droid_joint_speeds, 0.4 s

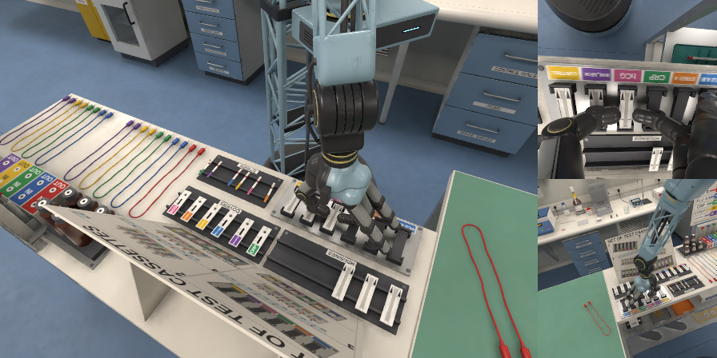R joints 46 37 15 121 -15 22 -58, 531 -295 21, 5 4 -100, 79 60 6, 16, tips 0 -22 157, 30 116 164, 0 18 160, -30 115 165. Torso joints 523. Camera 818 -538 565, -62 22 -75, 40 92 -5

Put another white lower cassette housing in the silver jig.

[0.01, -0.01, 0.01, 0.00, 0.00, 0.01, 0.00, 0.87, 0.000, 0.000, 0.000, 0.000, 0.000, 0.000, 0.000, 0.000, 0.000, 0.000, 0.000, 0.000, 0.000]
